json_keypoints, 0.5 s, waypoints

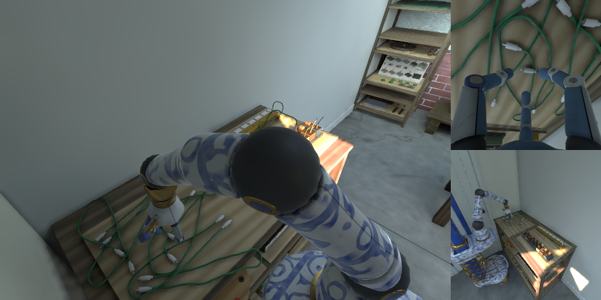R 500 170 926, 11 0 -99, 99 -13 11, 49, tips 0 -33 147, 28 16 146, -28 17 146. Base. Camera 95 332 1537, 56 -54 -63, -72 -70 -3
{"arm": {"points": [487.3, 169.6, 1045.3, 466.2, 174.5, 922.3, 534.3, 165.5, 929.6], "thumb": [0.0, -32.7, 146.5], "index": [28.3, 16.2, 146.3], "middle": [-27.8, 16.5, 146.3]}, "base": [0.0, 0.0, 0.000]}

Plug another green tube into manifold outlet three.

{"arm": {"points": [467.9, 194.7, 1013.3, 446.4, 192.8, 890.3, 515.1, 198.6, 897.7], "thumb": [0.0, -32.5, 146.6], "middle": [-28.3, 16.5, 146.3]}}
